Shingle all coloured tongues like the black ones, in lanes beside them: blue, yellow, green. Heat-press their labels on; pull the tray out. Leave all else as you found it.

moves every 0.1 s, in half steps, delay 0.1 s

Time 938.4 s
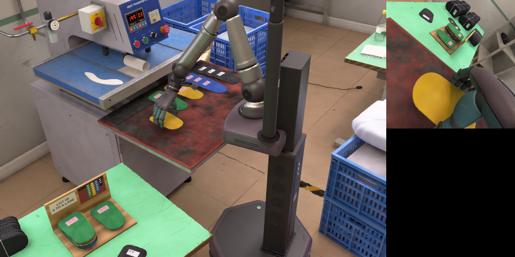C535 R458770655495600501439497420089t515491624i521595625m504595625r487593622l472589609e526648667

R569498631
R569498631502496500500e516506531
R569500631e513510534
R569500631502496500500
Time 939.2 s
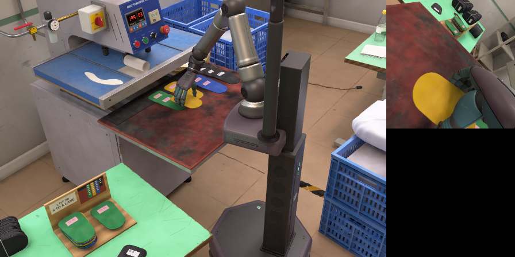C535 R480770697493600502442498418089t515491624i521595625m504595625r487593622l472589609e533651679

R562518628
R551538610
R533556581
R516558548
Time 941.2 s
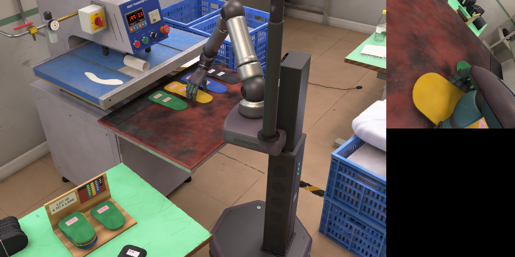C535 R491782724494600503443499418089t515490624i521594625m504595625r487593622l472589609e533663697

Rt500497499i500505500m500505500r500505500l500504499
Rt500493497i500510499m500514499r500512499l500513494
Rt500490495i500515496m500515497r500515497l501516492
Rt500495497i500511496r500514497
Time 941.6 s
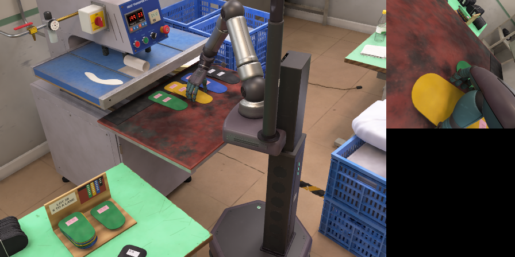C535 R491782724494600503443499418096t516487623i521600625m504601625r487599622l472595607e533663697

Rr500508498
hold
Rl499504497
R502492498
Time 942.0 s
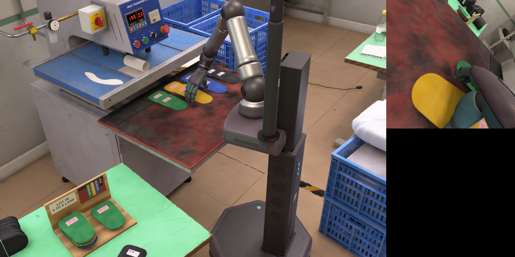C535 R491782724494600503443499418096t516482620i521611621m504612622r487612619l473606601e533663697

R503482495
R504464487l499504497
R498444472
R487440444
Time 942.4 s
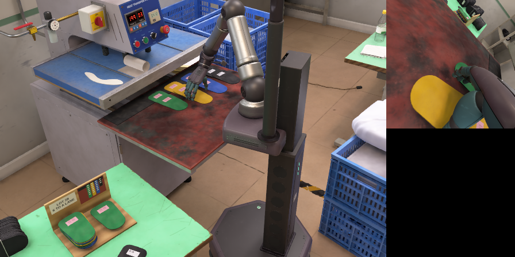C535 R491778723494600503443499418096t516482620i521611621m504612622r487612619l473608600e533662695

R468450409500502500500l499503498
R450470383
R441486367500504498500l499502499
R436494362l500499500
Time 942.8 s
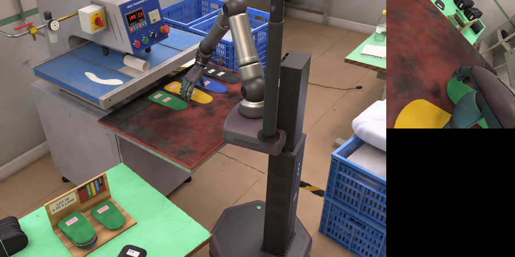C535 R486771709494600503442499418096t516482620i521611621m504612622r487612619l472611598e534654686

R438498361498504498500
R436500362
R436500362e478484451
R436500362500502500500
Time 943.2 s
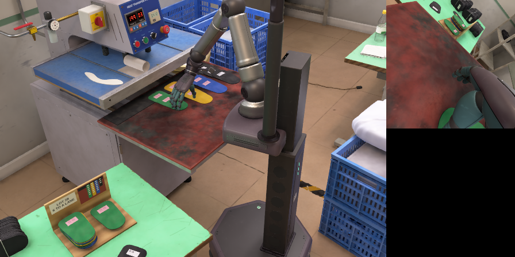C535 R475771687495600502441499420096t516482620i521611621m504612622r487612619l472609598e532650677

R436500362500504500500
R438500361
R436500364498504500500
R436500362498504498500
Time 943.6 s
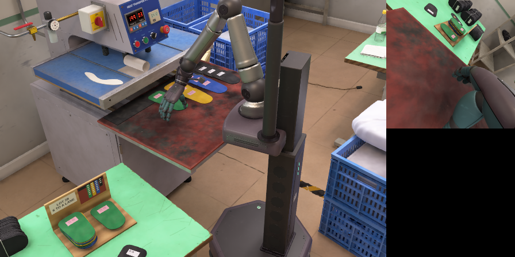C535 R464771665496600503439500421096t516482620i521611621m504612622r487612619l472609598e528648670

R436502362
R436502362498504500500
R436500362498504500500
R436498364
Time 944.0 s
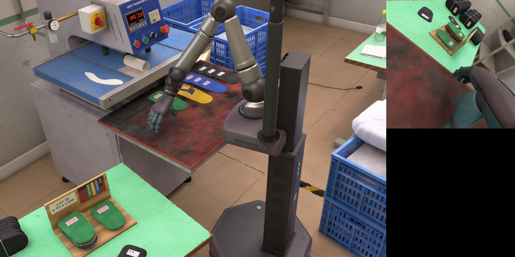C535 R453772643497600502438500422096t516482620i521611621m504612622r487612619l472609598e522649665

R436498364498504500500e444514452
R438500361
R436500364500504500500
R436500364
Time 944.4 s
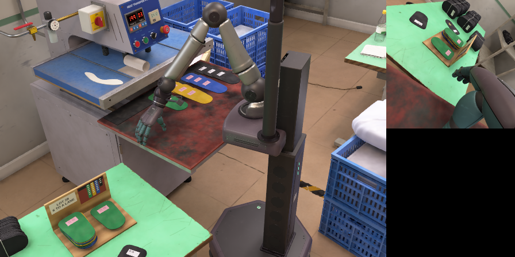C535 R442772621497600501436499423096t516482620i521611621m504612622r487612619l472609598e513651658

R434500364500504500500
R436500362498504500500
R436500362498504500500
R436498364
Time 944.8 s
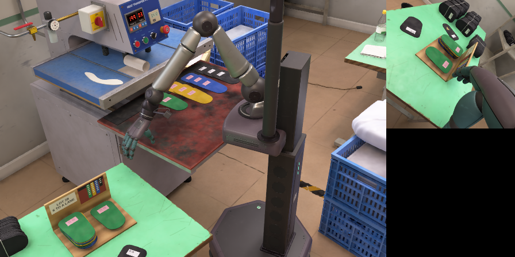C535 R431773599498600501435500424096t516482620i521611621m504612622r487612619l472609598e504655645

R436498364498504500500e466538382
R436500364e471544377
R438500363
R440518371500504500500
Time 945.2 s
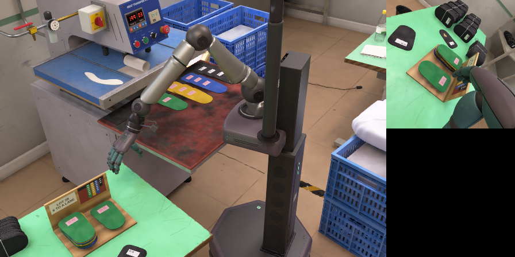C535 R420773577499600501433500426096t516482620i521611621m504612622r487612619l472609598e498661627

R447546386
R457580415500504500500
R471606449498504500500
R486608478
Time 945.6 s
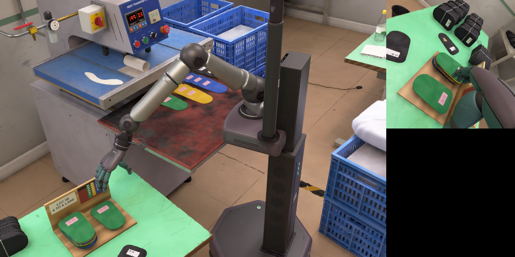C535 R411781559500600501432501427096t516482620i521611621m504612622r487612619l472609598e492672611

R493594497498504500500
R498564502
R502536502
hold
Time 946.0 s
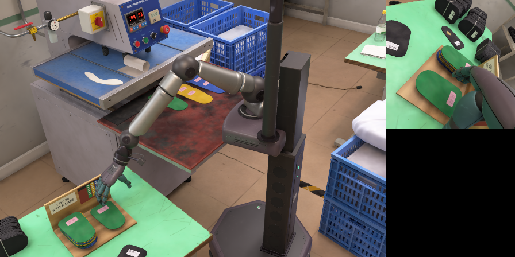C535 R409795558500600500431500428096t516482620i521611621m504612622r487612619l472609598e484682610

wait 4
R502498502
R503498504
hold
hold
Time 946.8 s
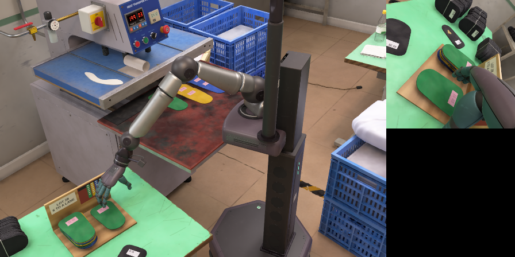C535 R410797558500600500430500428096t516482620i521611621m504612622r487612619l472609598e483684610

R503498504
hold
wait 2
R494508491
R483522477498500500500
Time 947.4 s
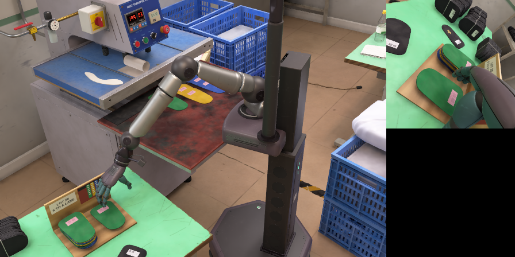C535 R410797558500600500430500428096t516482620i521611621m504612622r487612619l472609598e483684611

R467542458498500502500
R456558445496500503500
R461568449
R470570463496500503500
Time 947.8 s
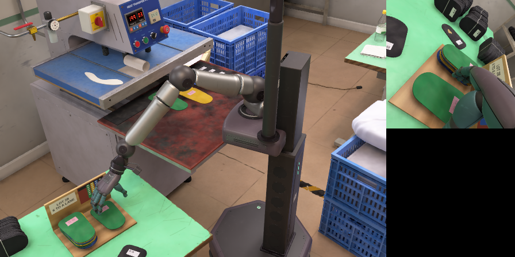C535 R404804552499600499430499428096t516482620i521611621m504612622r487612619l472609598e481692606

R484556479e485566485
R494540491497500505500e488544492
Re494522499
R502508500
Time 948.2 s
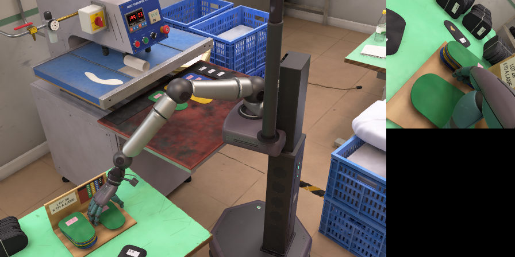C535 R401813548498600498430497428096t516482620i521611621m504612622r487612619l472609598e478703603

hold
hold
hold
hold
Rt499511505i500490505m500488503r500487503l500490507
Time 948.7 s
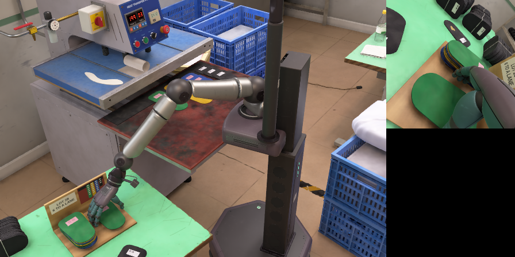C535 R401814548497600498431496428096t516482620i521611621m504612622r487612619l472609598e477704603

Ri500489504
Rt500511504i500487503m500490502l501491506
Rt500510501i500488501m500488501r500487500l501494503
Ri500492499m500488500r500488500l501491504
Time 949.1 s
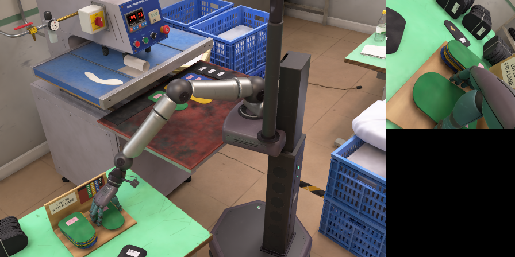C535 R401814548497600498430496428091t515493624i521598626m504600625r487599622l472599605e477704603

Rt500494498i500503500m500498500r500495500l500496502
Rt500500501i500501501m500502500r500501500
Rr500501500
Rt500508503i500493500m500496500r500499500l500496501
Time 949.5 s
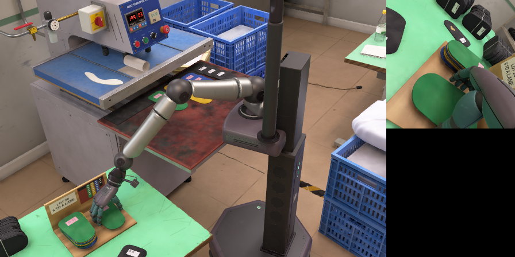C535 R401814548497600498431496428093t515489623i521598626m504596625r487593621l472594607e477704603

Rr500499500
R502494502
R504486501r500499500
R504466499
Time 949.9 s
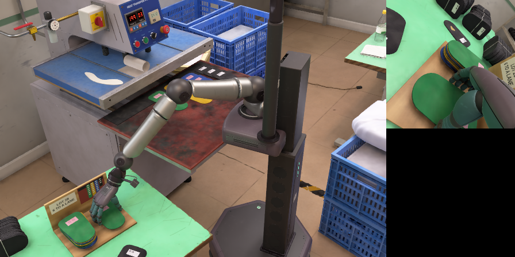C535 R401813548497600498431496428089t515491624i521595626m504595625r487593621l472590609e477704603

R506440499
R507410496
R509382496
R509360494
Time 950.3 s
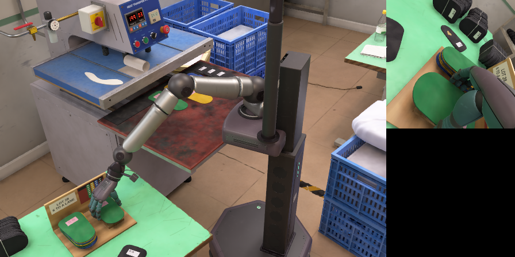C535 R401804548497600497430496428089t515491624i521595625m504595625r487592621l472590609e479698603

R509350494502498500500
R516354509502496500500e556414495
R527366535
R543396571502496500500
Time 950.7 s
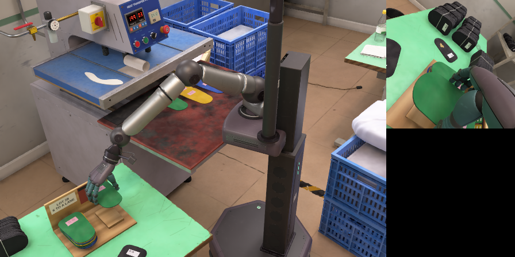C535 R403781547497600498431497427089t515491624i521595625m504595625r487592621l472590609e487684602

R553436604
R561470624502496502500
R563490634502496502500
R566496636502494502500e521442608
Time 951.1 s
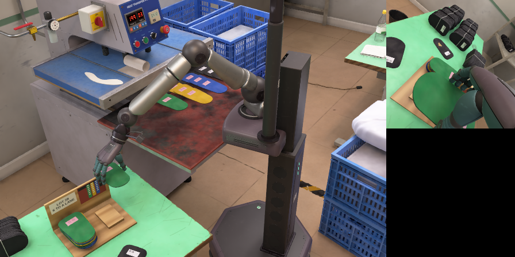C535 R410771563496600499433497426089t515491624i521595625m504595625r487592621l472590609e494669612

R566498638e523450607
R568498637502496500500e527456607
R567498640502496500500e531462604
R567498640502496500500t499505501r500499500e536466599
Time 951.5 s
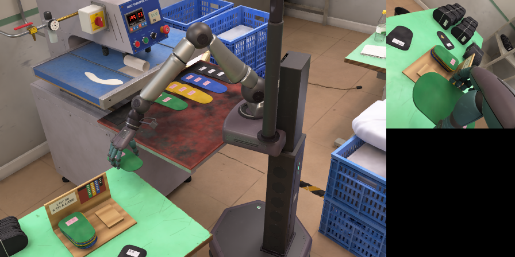C535 R421770585496600500434497425089t515491624i521595625m504595625r487592621l472590609e498660630

R567500640502496500500e541470594
R566500638502496500500e544474587
R566498638500494500500e548476578
R566498638
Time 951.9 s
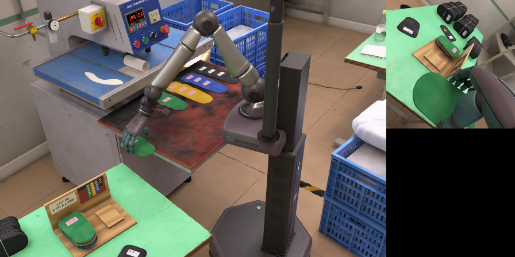C535 R431770608496600500436498423089t515490624i521594625m504595625r487592621l472590609e504655647

R566498638502496502500
R566500638502496502500
R567500640
R567500640502496500500
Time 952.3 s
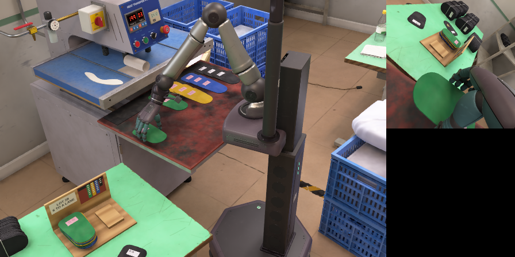C535 R441770630494600501438497421089t515490624i521594625m504595625r487592621l472590609e513651657

R566500638502496500500t501505502r500499500
R566500638502496500500e536492529
R566498638502496500500
R566498638502496500500
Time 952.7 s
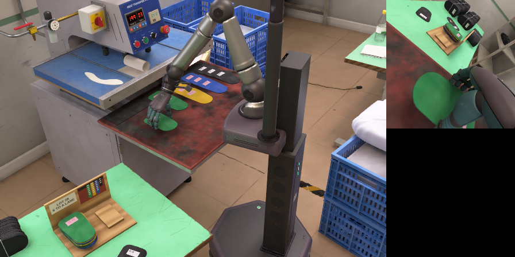C535 R452770652494600502440498420089t515490624i521594626m504595625r487591621l472590609e520649664

R566498638502496500500
R565500640502496502500
R565500640502496502500
R564506638502496500500
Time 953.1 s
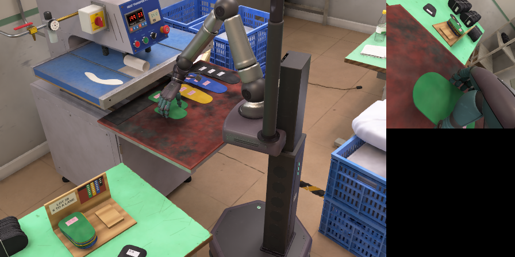C535 R462770674493600503442498419089t516490624i521594625m504595625r487591621l472590609e525649670

R561516635
R549536615e489534559
R531556584
R514560548
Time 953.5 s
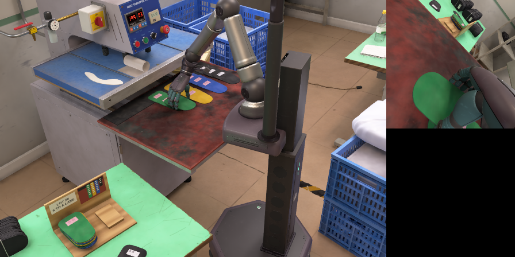C535 R471774695494600503443498418089t516490624i521594625m504595625r487591621l472590609e527653678

R505550524
R500530510
R500514502
hold
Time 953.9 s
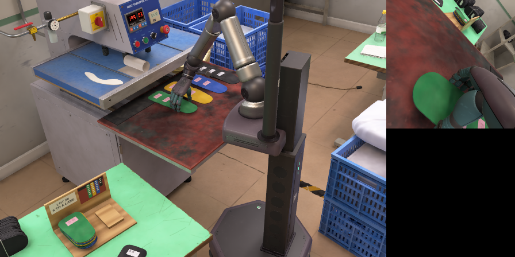C535 R472781700494600503443499418089t516490624i521594625m504595625r487591621l472590609e523658686

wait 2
Rt499505501m501498500r500499500
hold
R502500498
R501500496
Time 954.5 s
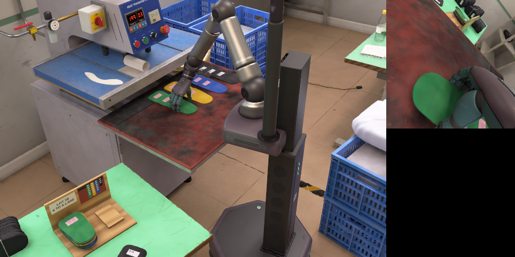C535 R472782699494600503443499418089t515490624i521594626m504595625r487590621l472590609e523659686

hold
hold
hold
Rt500504501m500498500
Rt500501500i500499500m500499500
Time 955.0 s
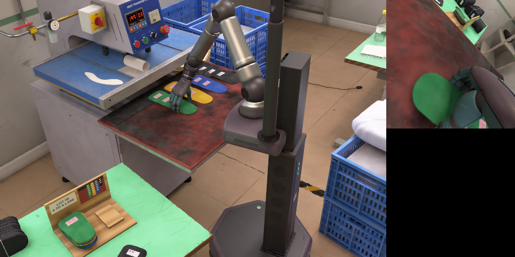C535 R472782699494600503443499418089t515490624i521594626m504595625r487590621l472590609e523659686

R502498500t500499500i500501500m500501500r500501500l500501500
Rt500497499i500504500m500504500r500504500l500503499
Rt500496499i500506500m500506500r500506500l500505498
Rt500489495i500515496m500516497r500520497l500519490
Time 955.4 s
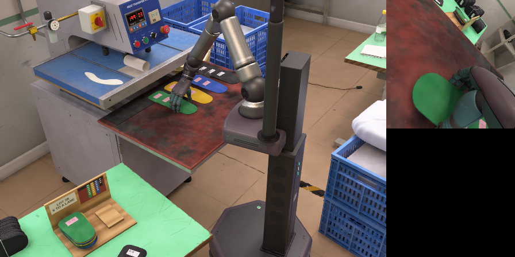C535 R472782699494600503443499418093t515488623i521596626m504596625r487592621l472591608e523659686

Rt500494497r500518497
Rt500497498
hold
Rt501501500i500501499
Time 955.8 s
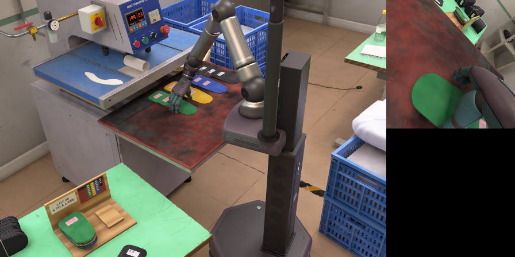C535 R472782699494600503443499418096t515480620i521610622m504611623r487611619l472609599e523659686

Rr500501500
Rt501501500
Rt499500500
hold
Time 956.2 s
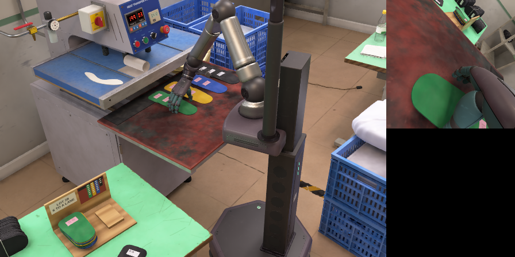C535 R472782699494600503443499418096t516482620i521611621m504612622r487612618l472610599e523659686

R502498500
R502490498
R504480497
R504460489
R504442481498500498500
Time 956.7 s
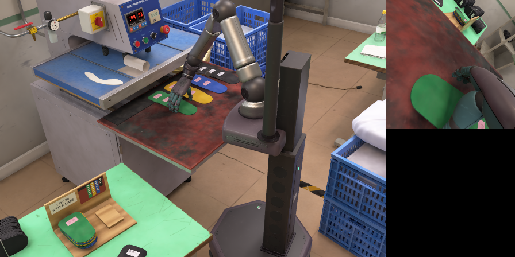C535 R472780699494600503443499418096t515482620i521611621m504612622r487613619l472610599e523658685

R498428460497500496500
R490424441497500495500
R483430424497500495500
R480442418497500495500
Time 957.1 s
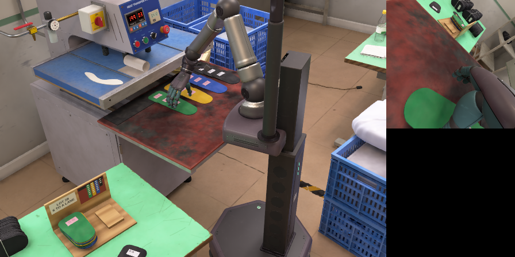C535 R471769692496600502443499418096t515482620i521611621m504612622r487613619l472610598e527652678

R481456426497500495500
R484470442496500493500
R491482465
hold
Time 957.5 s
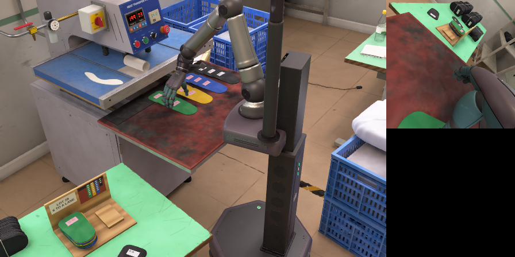C535 R468762681499600500443500418096t515482620i521611621m504612622r487613619l472610598e529648669

hold
hold
hold
B501503495
B502512482
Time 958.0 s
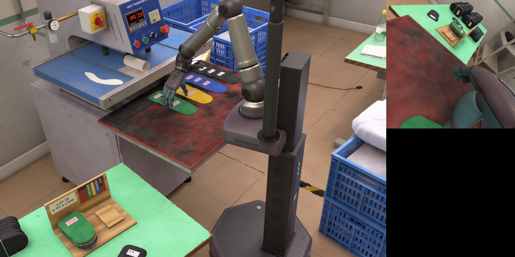C535 R468762680500600500443500418096t515482620i521611621m504612622r487613619l472610598e529647668

B505525464
B508536448
B510543438
B510543437
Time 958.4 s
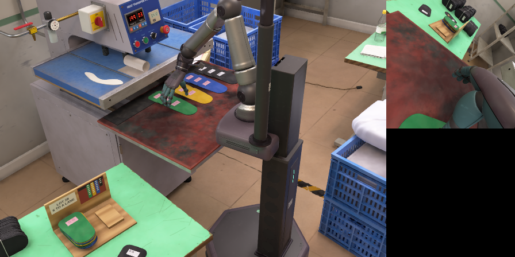C535 R467762682500600500434500425096t515482620i521611621m504612622r487613619l472610598e527647664

B509539443
B507529456
B504517473
hold
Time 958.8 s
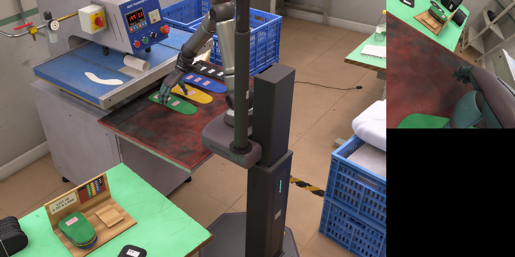C535 R464762685500600500423500436096t515482620i521611621m504612622r487613619l472610598e521647658

hold
hold
hold
hold
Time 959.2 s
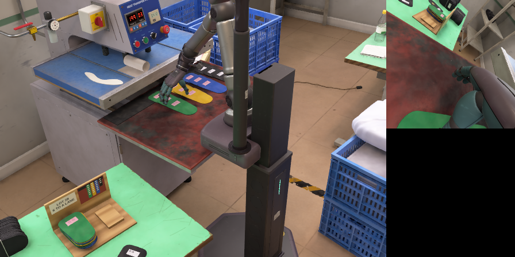C535 R465762686500600500423500437096t515482620i521611621m504612622r487613619l472610598e521647657

hold
hold
hold
R495500483
R482502463500498500500
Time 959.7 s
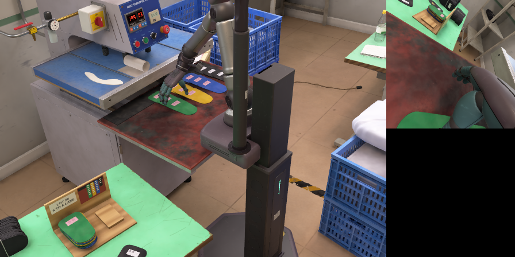C535 R465762686500600500423500436096t515482620i521611621m504612622r487613619l472610598e521647657

R469504435
R456506411500496500500
R446506392
R441506377
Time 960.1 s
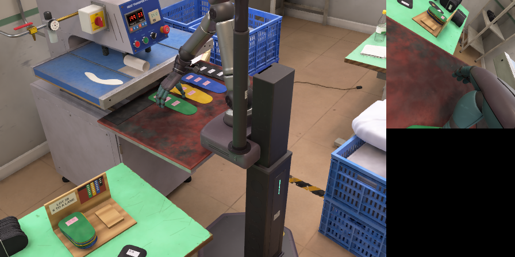C535 R460762678500600500423500436096t515482620i521611621m504612622r487613619l472610598e520647655

R438508372500498500500
R437508370500498502500
R435508370500496502500
R435508370
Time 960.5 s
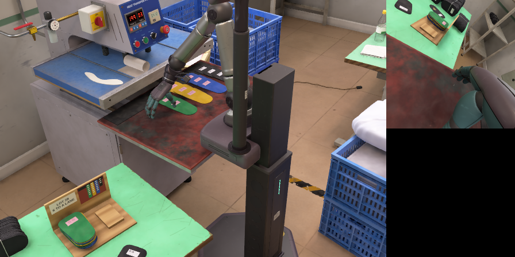C535 R450764658501600500424500435096t515482620i521611621m504612622r487613619l472610598e518645650

R435508368
R437508368500496500500
R437508368
R437508370e444512476
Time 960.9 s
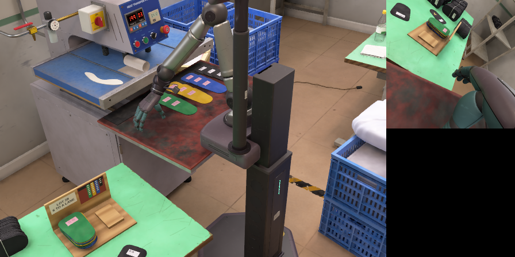C535 R439766637500600500425500433096t515482620i521611621m504612622r487613619l472610598e512646647

R435508370498498502500e441516471
R437506370498496502500e438518465
R435506370
R437506370
